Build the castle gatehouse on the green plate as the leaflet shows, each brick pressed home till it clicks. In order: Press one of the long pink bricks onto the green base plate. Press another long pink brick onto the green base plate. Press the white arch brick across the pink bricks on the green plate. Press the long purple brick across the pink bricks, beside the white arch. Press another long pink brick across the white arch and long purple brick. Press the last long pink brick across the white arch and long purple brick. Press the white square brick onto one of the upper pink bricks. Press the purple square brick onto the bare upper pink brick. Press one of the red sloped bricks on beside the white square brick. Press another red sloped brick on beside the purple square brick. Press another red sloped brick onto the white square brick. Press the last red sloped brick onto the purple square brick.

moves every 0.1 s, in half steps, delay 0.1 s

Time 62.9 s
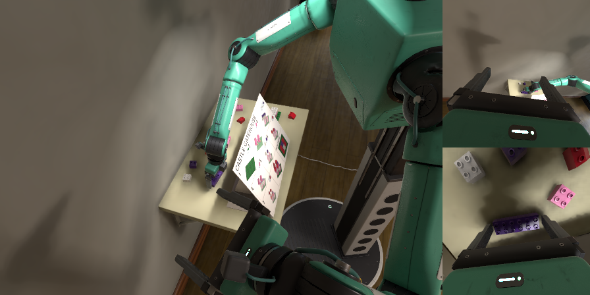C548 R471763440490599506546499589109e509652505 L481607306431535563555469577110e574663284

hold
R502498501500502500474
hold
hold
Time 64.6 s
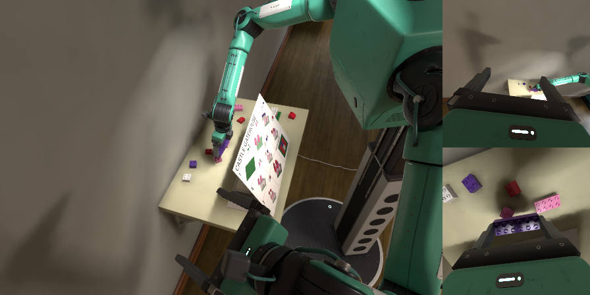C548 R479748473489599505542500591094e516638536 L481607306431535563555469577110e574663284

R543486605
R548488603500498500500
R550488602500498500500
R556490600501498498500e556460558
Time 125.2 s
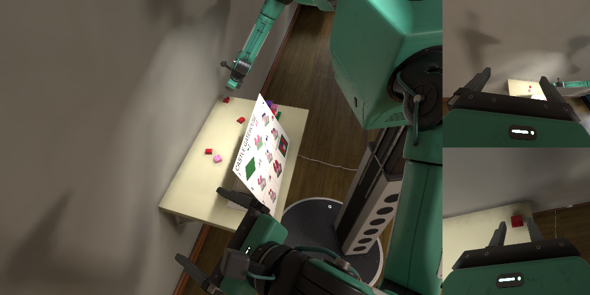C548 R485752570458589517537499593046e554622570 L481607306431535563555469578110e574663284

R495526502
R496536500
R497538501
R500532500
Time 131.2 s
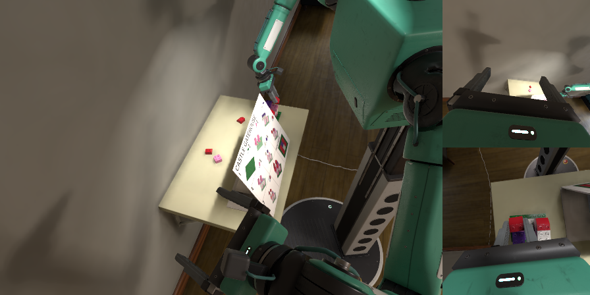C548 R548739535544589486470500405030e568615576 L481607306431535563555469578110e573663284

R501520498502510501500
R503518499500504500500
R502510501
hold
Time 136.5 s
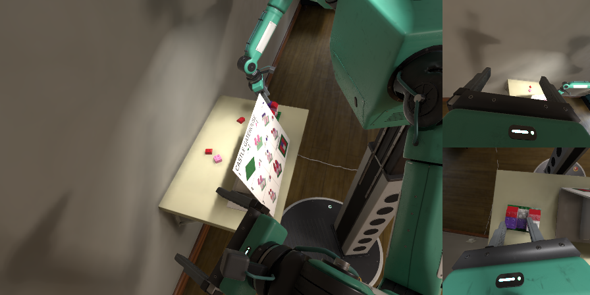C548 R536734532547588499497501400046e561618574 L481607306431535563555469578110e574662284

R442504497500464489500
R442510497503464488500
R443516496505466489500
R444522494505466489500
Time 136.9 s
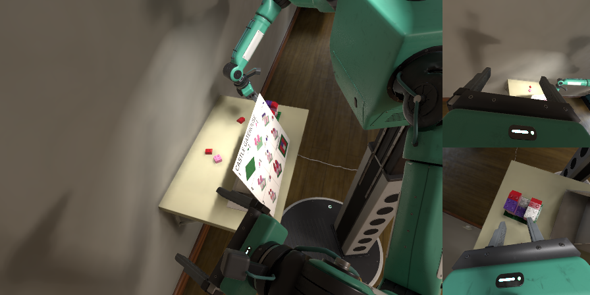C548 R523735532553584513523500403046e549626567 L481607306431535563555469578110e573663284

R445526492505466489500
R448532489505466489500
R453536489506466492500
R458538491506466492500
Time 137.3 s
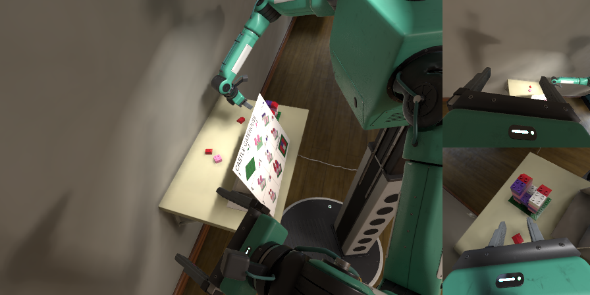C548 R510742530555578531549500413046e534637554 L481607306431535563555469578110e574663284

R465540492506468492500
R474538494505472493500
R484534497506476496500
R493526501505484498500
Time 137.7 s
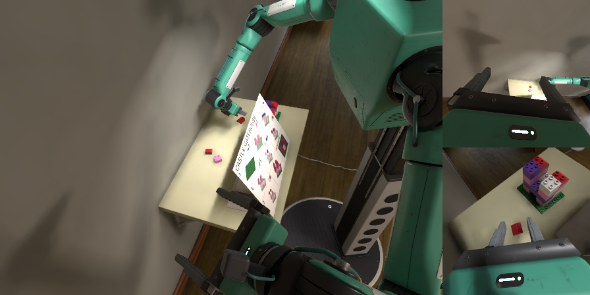C548 R504749528552574544565499424046e528643545 L481607306431535563555469578110e574663284

R499516502503490499500
R502508501500494500500
hold
R502500501500500500500
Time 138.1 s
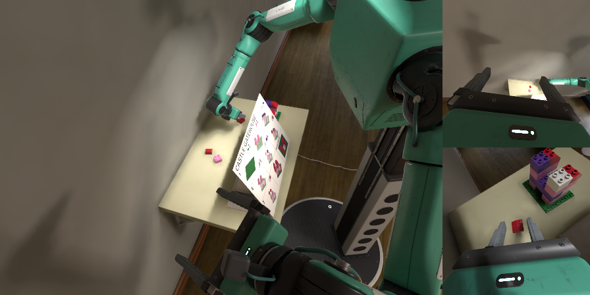C548 R502753528549572550572500430046e526646541 L481607306431535563555469578110e574663284

R502498501
R502500501
R505512504
R507526509
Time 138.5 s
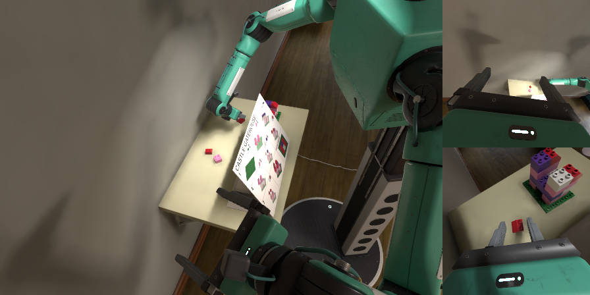C548 R502753528549572550572500430046e526646541 L481607306431535563555469578110e574663284

R507534509e494518478
R507536505
R502530501
R502522501
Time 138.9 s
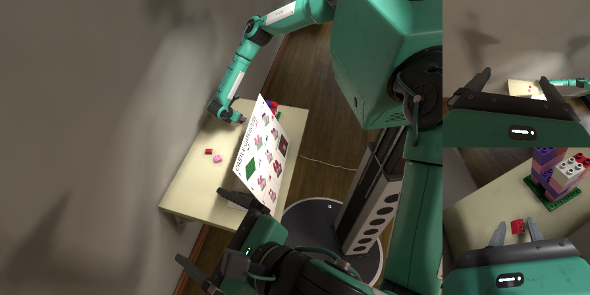C548 R503760530549572550571500430046e526649538 L481607306431535563555469578110e574663284

R502510501
hold
hold
hold
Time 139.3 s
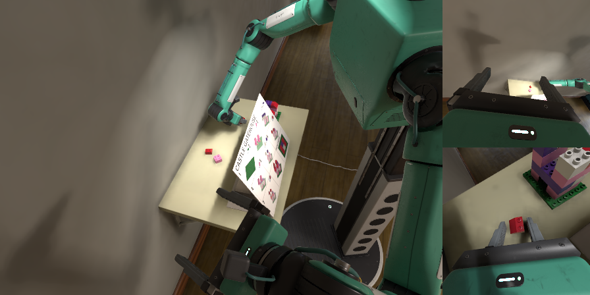C548 R504763530549572550572500430046e526651536 L481607306431535563555469578110e574663284

hold
R502500501500500500473
hold
R502498501
hold
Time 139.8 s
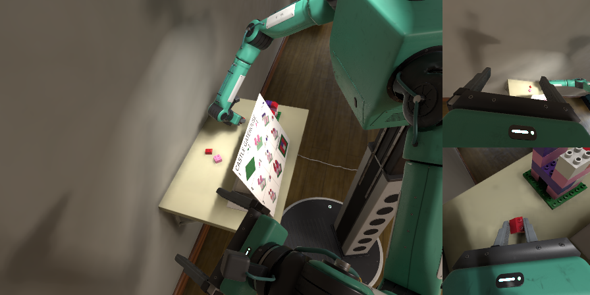C548 R504763530549572550572500430031e526651536 L481607306431535563555469578110e574663284

hold
R502488501
R502474501499498502500
R500456500494494504500
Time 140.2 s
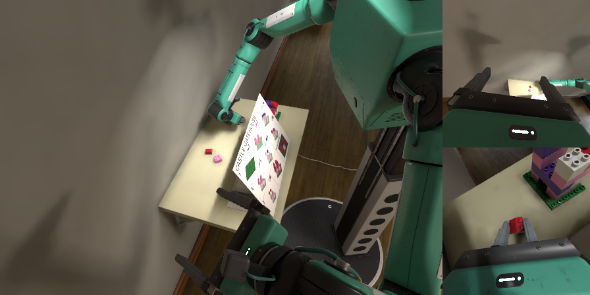C548 R503761530549572550572500430031e526651536 L481607306431535563555469578110e574663284

R498444499491488505500
R497428503489478506500
R498420504486472507500
R499420508486468507500e520434556
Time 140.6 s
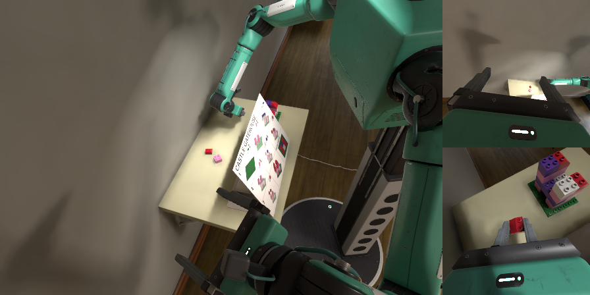C548 R503749530539577550580499440031e528642546 L481607306431535563555469577110e574663284

R498426514488466503500
R502432520490464502500
R505436524490464502500
R510442528493462501500
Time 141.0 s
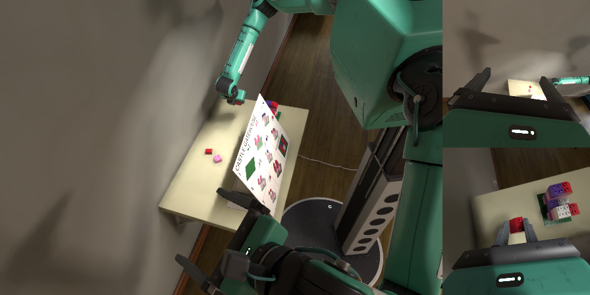C548 R502734533524583551592497462031e534629558 L481607306431535563555469577110e574663284

R513446531493462501500
R518452534496464500500
R521454533496464500500
R526460531498462499500
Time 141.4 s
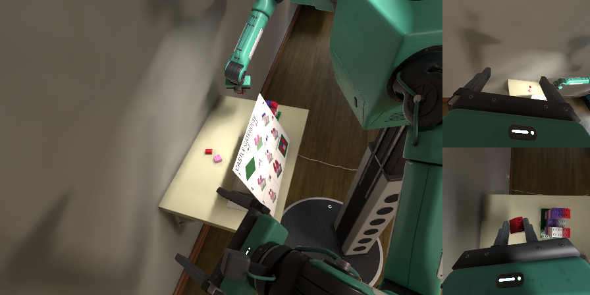C548 R505723539509585552599497488031e544619567 L481607306431535563555469577110e574663284

R531462528498462499500
R536466522500462500500
R541472515500462500500
R546480504502462501500
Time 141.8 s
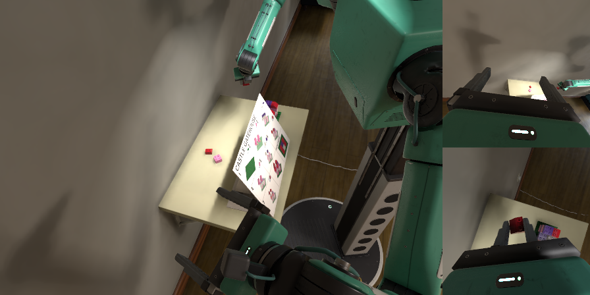C548 R511715545495586551599496516031e557611574 L481607306431535563555469578110e574663284

R550486495502462501500
R549496482504462502500
R548504473504462502500
R543510464503464503500
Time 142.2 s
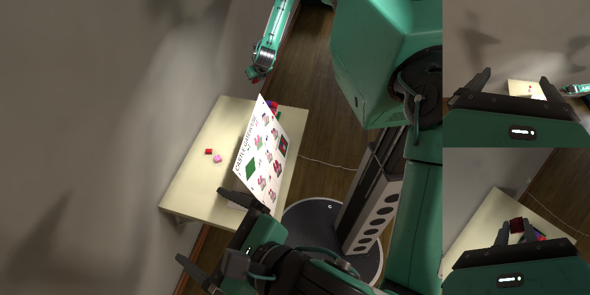C548 R521713543480585549590496543031e567606577 L481607306431535563555469578110e574663284

R540516463505464504500
R536522461506464507500
R532528459506462507500
R529532458504462506500e471534486
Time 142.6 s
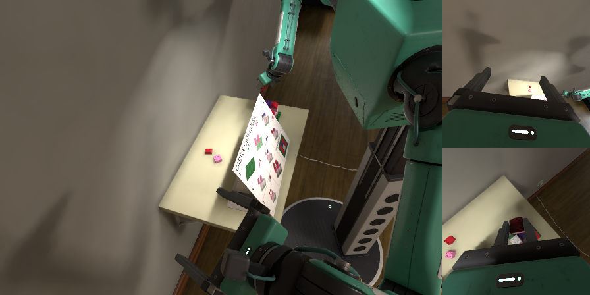C548 R529717535465582545576497565031e567609577 L481607306431535563555469578110e574663284

R524536458506464507500e468542484
R518542462505464509500e477548484
R517548464504464510500e485554483
R514550471504466510500
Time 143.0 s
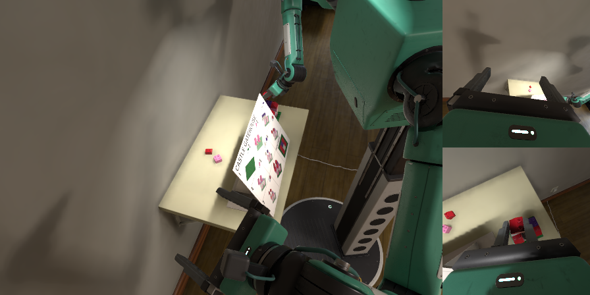C548 R533726526449578536556498583031e562617574 L481607306431535563555469578110e573663284

R509550478504472510500
R504544486502478510500
R501534492501482507500
R502522496500488504500e508516497
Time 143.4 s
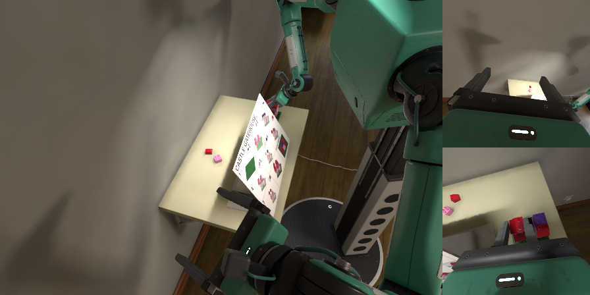C548 R535736522437573527539499592031e559627570 L481607306431535563555469578110e573663284

R503512499e513512499
R504504502
hold
hold
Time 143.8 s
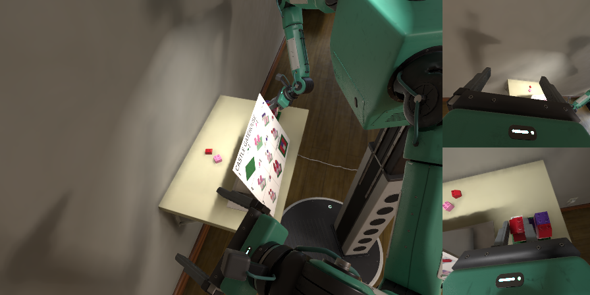C548 R535738521435572525535500594031e560630570 L481607306431535563555469578110e573663284

hold
R489508506
R478514510
R483514508
R495510502
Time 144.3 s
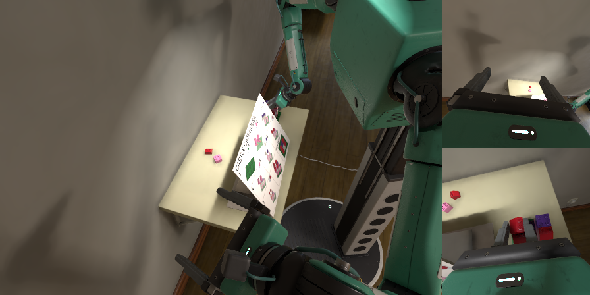C548 R532740523435572525535500594031e560630570 L481607306431535563555469578110e573663284

R499504497
hold
R502498501
R502500505
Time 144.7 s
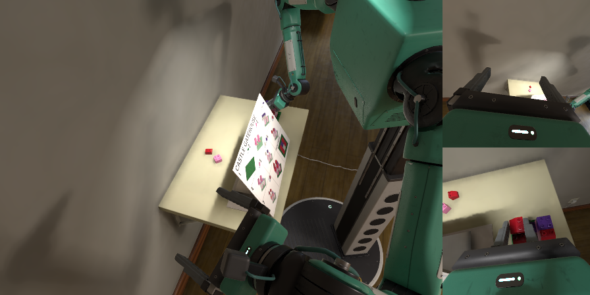C548 R531741523435572525535500594031e559631569 L481607306431535563555469578110e573663284

R500500504
R498502499
R498510499
R500520500499500497500
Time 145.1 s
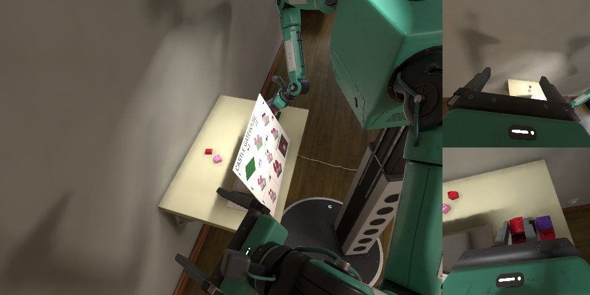C548 R531742523435572525535500594031e559631569 L481607306431535563555469578110e573663284

R502522501
R502520501
R502522501
R502518501
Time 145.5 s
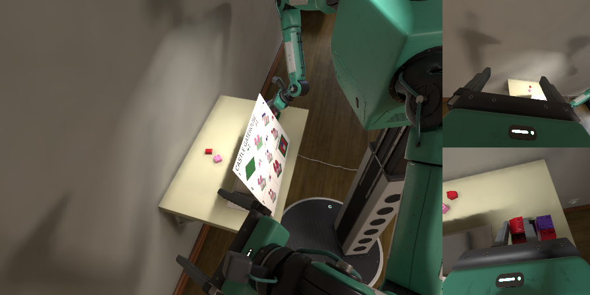C548 R531743523435572525536499593031e559632569 L481607306431535563555469577110e573663284

R502506501499500497500
R504496500498500499500
R504492500
R502492501500500500500
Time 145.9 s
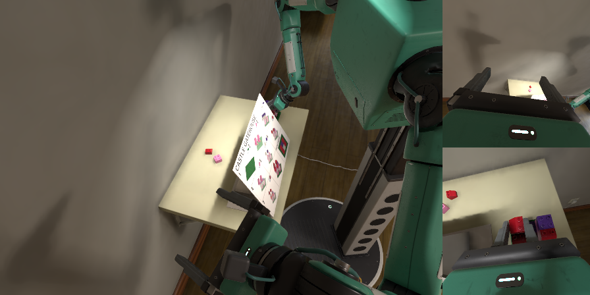C548 R531743523435572525535500593031e559632569 L481608306431535563555469578110e573663284

hold
R503498499
hold
hold
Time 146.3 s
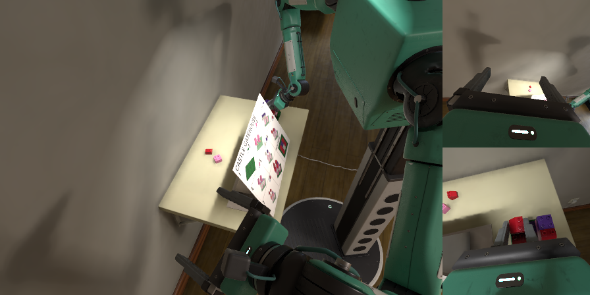C548 R531742523435572525535500593031e559631569 L481607306431535563555469578110e573663284

hold
R504500502
hold
hold
hold
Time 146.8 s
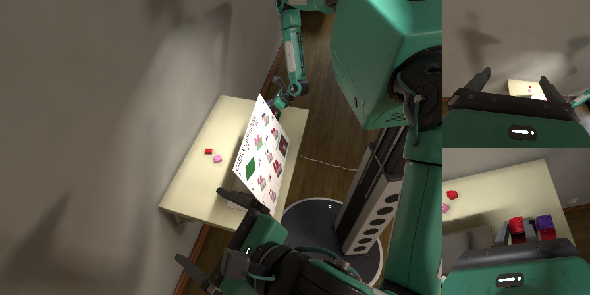C548 R531742523435572525535500594031e559632569 L481607306431535563555469578110e573663284

hold
R502500501
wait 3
R503498499500500500515
hold
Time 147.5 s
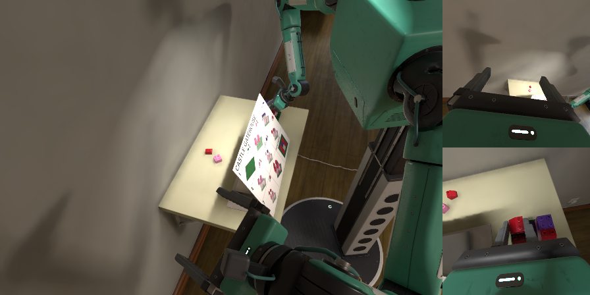C548 R531743523435572525535500593031e559632569 L481607306431535563555469578110e573663284

hold
R502500501
R502492501
R502478501
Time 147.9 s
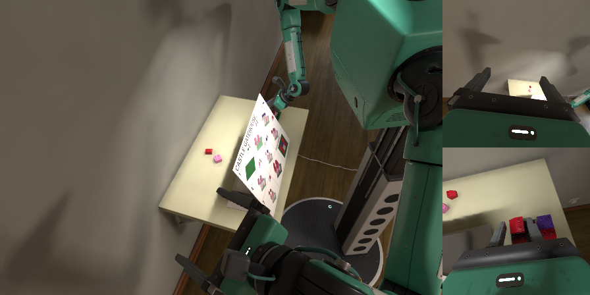C548 R531743523435572525535500594046e559632569 L481607306431535563555469578110e573663284

R491466501500498500500
R473462502497496501500
R445466507493492501500
R416478514491488501500
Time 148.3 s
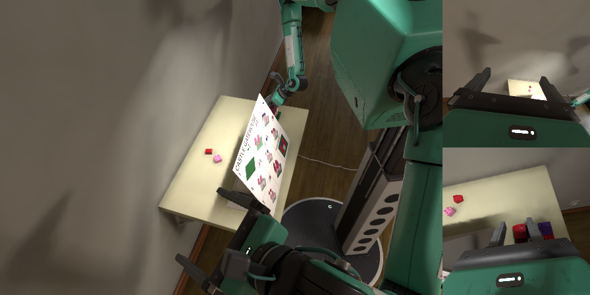C548 R527736523435572523534501594046e561627571 L481607306431535563555469578110e573663284

R395490517491486501500e491464507
R391498517492486499500e484474502
R390502514490484498500e479484498
R391504510492484499500
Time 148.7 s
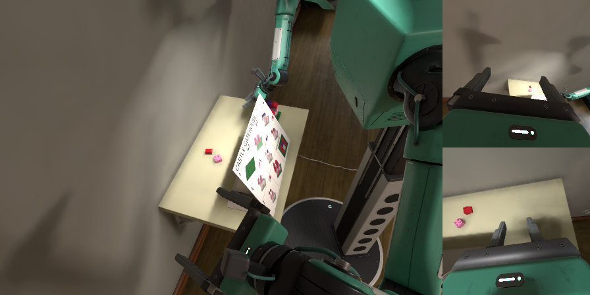C548 R506735527434574512524507597046e560619573 L481607306431535563555469578110e574662284

R393506502493486497500
R394512490495488496500
R399516472498488495500
R405520451500488496500e424524459
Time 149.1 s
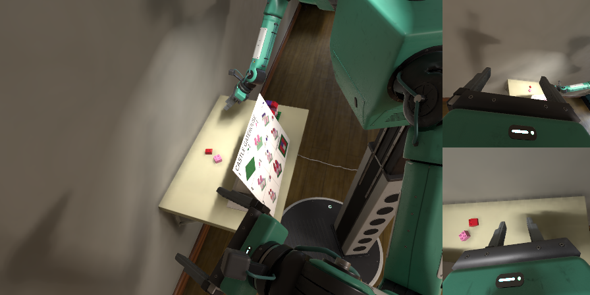C548 R482737526435576501514511598046e553620571 L481607306431535563555469578110e573663284

R421522430500490494500e417528450
R439524413502492494500e418530443
R458524404504494495500e420530438
R472524397507494494500
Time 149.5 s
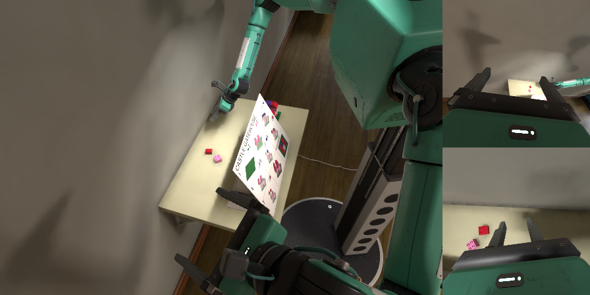C548 R466742511438578497508510599046e537625561 L481607306431535563555469578110e574663284

R483524395509496495500
R492526397508498497500
R497526410508500497500
R499526426508502497500
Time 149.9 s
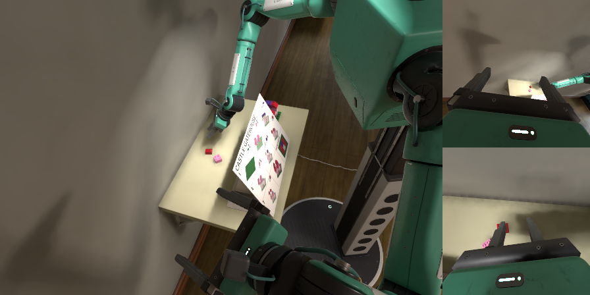C548 R462749487441581501506503600046e520634543 L481607306431535563555469578110e574663284

R503524447505502498500
R503522467504502500500
R504514486
R502506496
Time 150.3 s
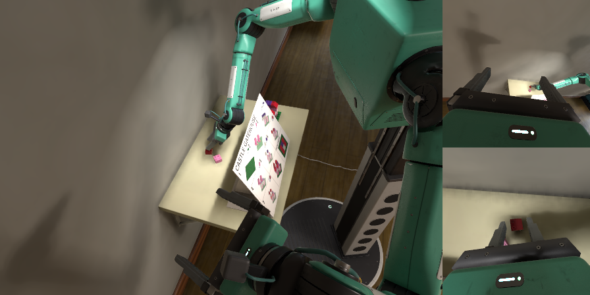C548 R463753479442581505507499600046e517639536 L481607306431535563555469578110e574663284

R502500501
hold
hold
hold
R497512503
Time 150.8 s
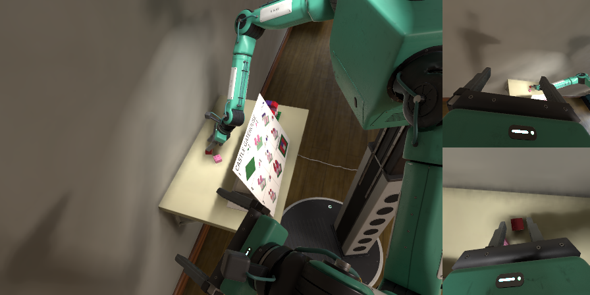C548 R463754479442581505507499600046e517640535 L481607306431535563555469578110e574663284

R492526503
R493536501
R496536500
R499530502
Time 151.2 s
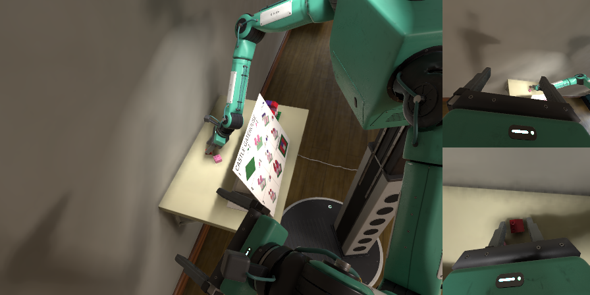C548 R461759479442581505507499600046e517643533 L481607306431535563555469578110e574663284

R502522501
hold
hold
hold
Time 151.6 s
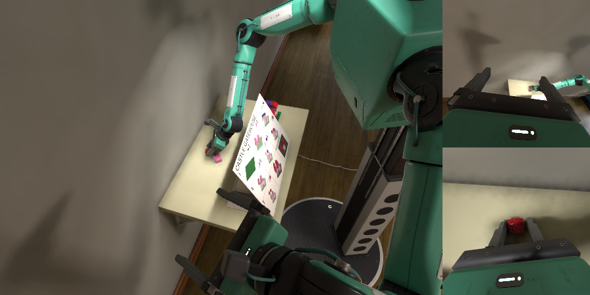C548 R461763479442581505507499600046e517646530 L481607306431535563555469578110e574663284

hold
R501500503500500500473
hold
hold
hold
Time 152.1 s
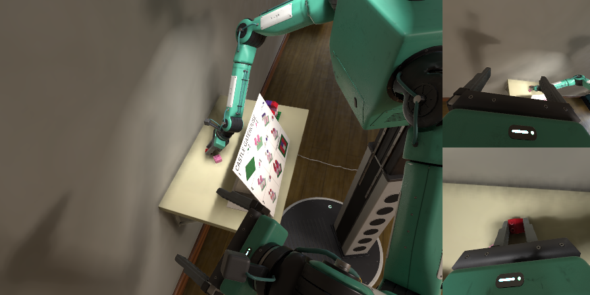C548 R461763479442581505507499600031e517646530 L481607306431535563555469578110e574663284

R502496501
R502486501
R502474505e493480510
R504464521497500501500e499470528
R504456541493498501500
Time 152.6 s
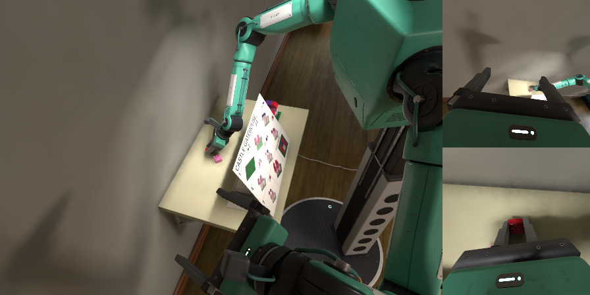C548 R461761479442581505507499600031e517644531 L481607306431535563555469577110e574663284

R511454567490498502500
R517454588490498502500
R527458600492498503500
R533462601492498503500
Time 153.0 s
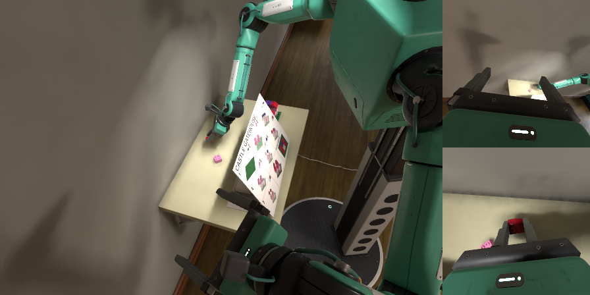C548 R463752492441580500506505600031e523636545 L481607306431535563555469577110e574663284

R543466599492500503500
R553468596495500502500
R564470590495502502500
R573470583497504503500
